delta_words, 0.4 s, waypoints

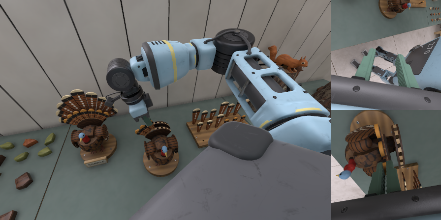R -64 354 332, 27 96 7, -26 0 96, 5. L -355 171 -60, 54 71 45, 84 -48 -24, 37. Base. Head -40 42. Camera 581, 0 66 75, 100 0 0

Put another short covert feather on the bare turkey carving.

R right 2 down 8 away 1 tipaway 0 open 12 L right 0 B500500500
